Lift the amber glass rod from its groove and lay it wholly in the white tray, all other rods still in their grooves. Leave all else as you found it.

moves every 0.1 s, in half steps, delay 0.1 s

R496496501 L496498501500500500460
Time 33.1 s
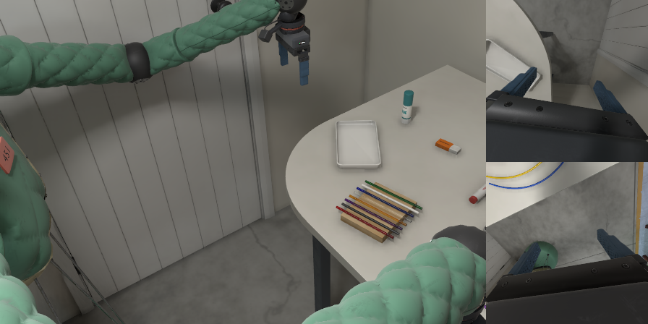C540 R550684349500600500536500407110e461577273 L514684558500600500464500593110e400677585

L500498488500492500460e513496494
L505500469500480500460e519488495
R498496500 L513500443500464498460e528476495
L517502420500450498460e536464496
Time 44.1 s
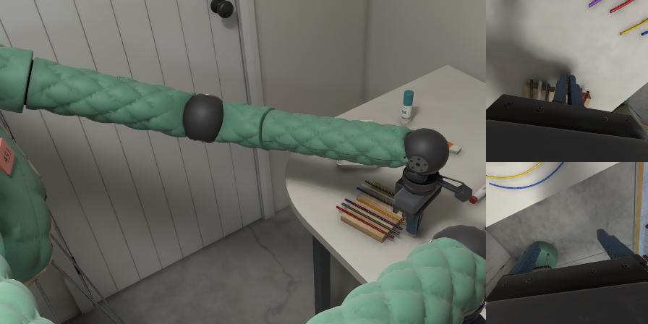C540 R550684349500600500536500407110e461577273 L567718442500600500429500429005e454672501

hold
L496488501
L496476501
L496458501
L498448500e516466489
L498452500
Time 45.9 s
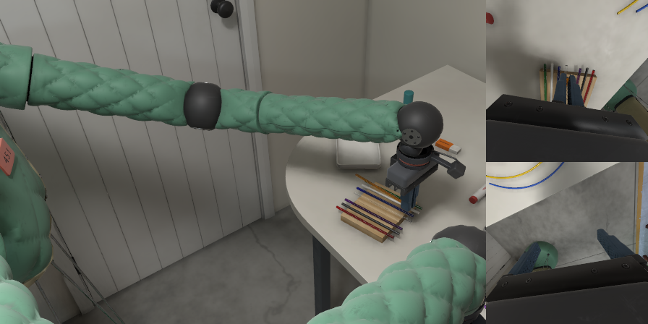C540 R550684349500600500536500407110e461577273 L564708451500600500420500440005e454670510

L471504592500538500500e481500566
L471502594500538502500e478498564
L469504594500540502500e476500565
L471504594500540500500e474500563
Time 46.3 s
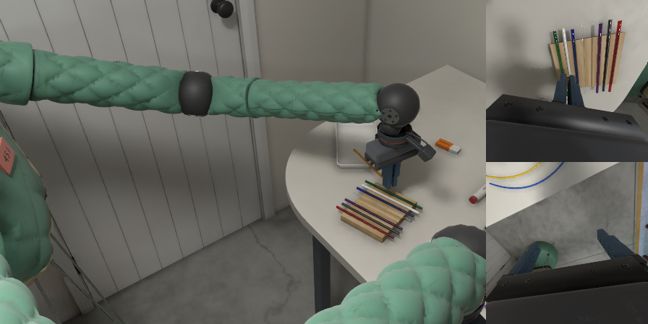C540 R550684349500600500536500407110e461577273 L559709470500600500407500464005e448672527

L470504596500540500500e472498563
L469504594500538500500e471496560
L471504592500538500500e473494555
L474502586500536500500e476494549
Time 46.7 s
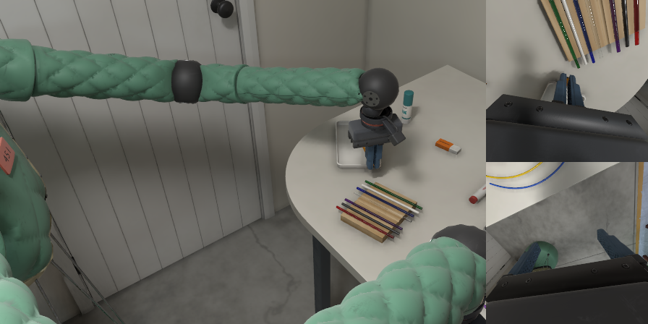C540 R550684349500600500536500407110e461577273 L553711489501600500400501491005e441672543

L477502571500530502500e480492538
L483502554500522502500
L488498535500514500500
L493498517500508500500
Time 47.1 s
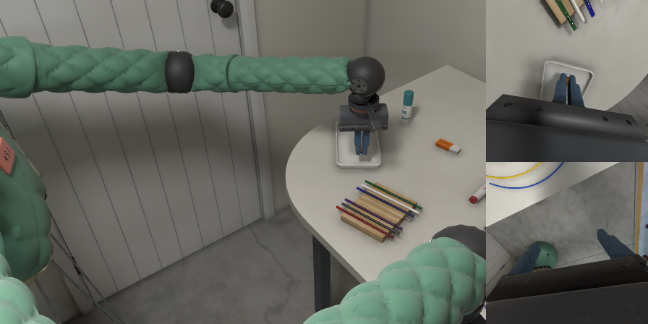C540 R550684349500600500536500407110e461577273 L550711503500600500401500512005e434671555

L494498511
hold
hold
hold
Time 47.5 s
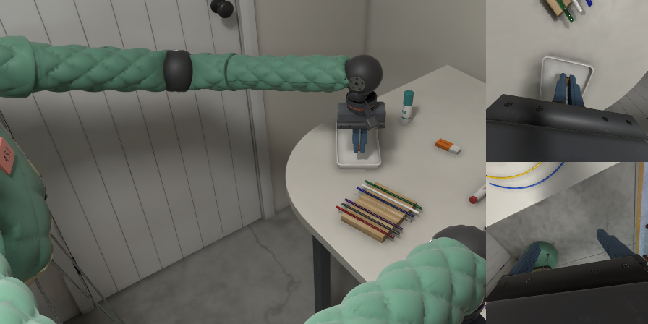C540 R550684349500600500536500407110e461577273 L549712504500600500401500513005e434671556

L496512501
L496526503
L496536503
L496534503
L496526503
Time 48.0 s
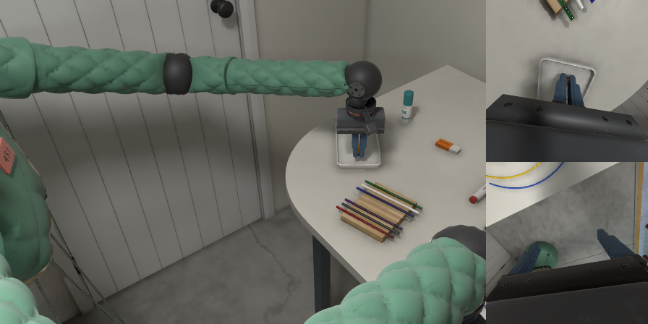C540 R550684349500600500536500407110e461577273 L549718505500600500401500513005e433674555

L498514502
hold
hold
hold
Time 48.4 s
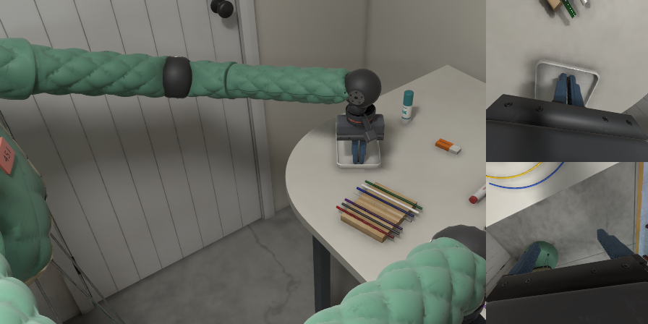C540 R550684349500600500536500407110e461577273 L549721505500600500401500513005e432675555

L496496501498500500525
hold
hold
hold
L498494500
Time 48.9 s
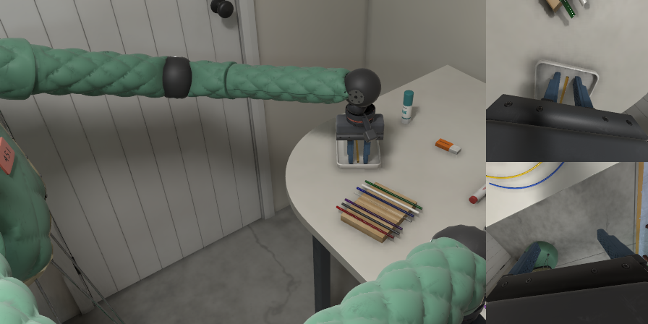C540 R550684349500600500536500407110e461577273 L549721505500600499401500513030e432675555

L498482500
L498466500500500498540
L498438502500500498540
L496414503500500500540e520462501
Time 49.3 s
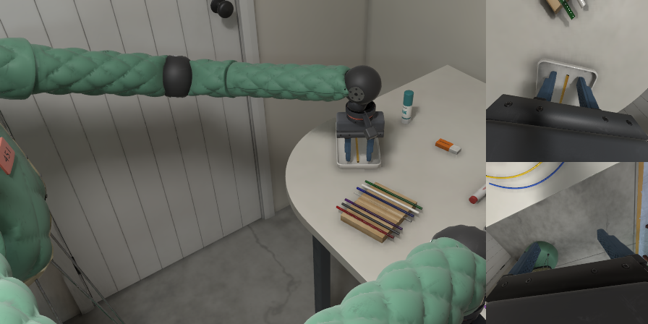C540 R550684349500600500536500407110e461577273 L549717505500600499401500513062e433673556

L496398501500500500540e525452502
L498402500
L498428500
L498456500
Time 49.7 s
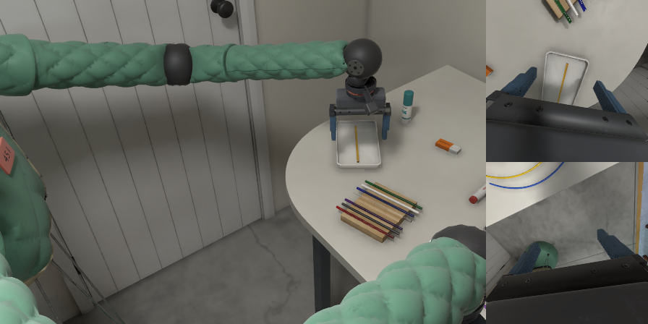C540 R550684349500600500536500407110e461577273 L549698505501600500401501513110e435665558

L496480501
hold
hold
hold
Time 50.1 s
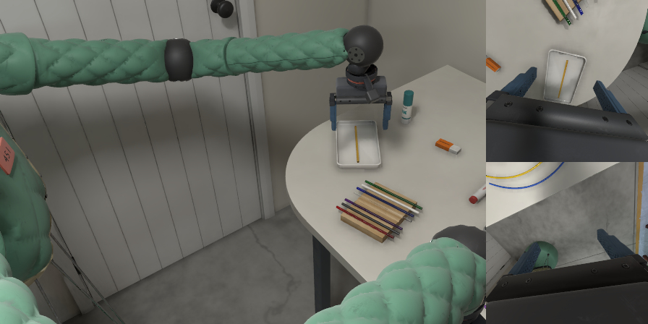C540 R550684349500600500536500407110e461577273 L549694505500600499401500513110e436664558

hold
hold
hold
hold
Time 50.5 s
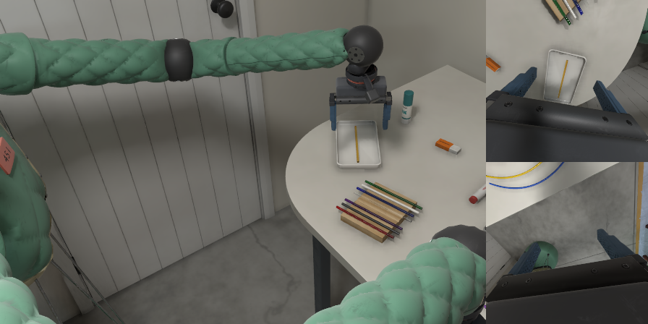C540 R550684349500600500536500407110e461577273 L549694505500600500401500513110e436664558

hold
hold
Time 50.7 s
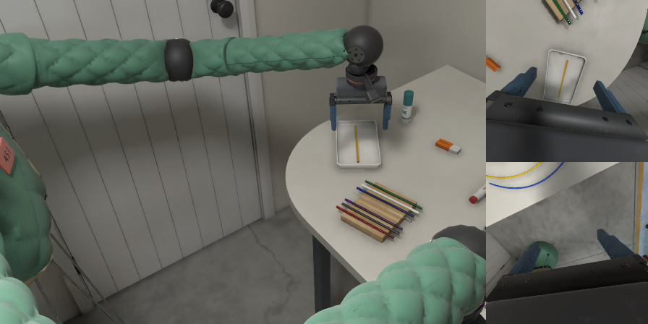C540 R550684349500600500536500407110e461577273 L549694505500600500401500513110e436664558

L498496500
done
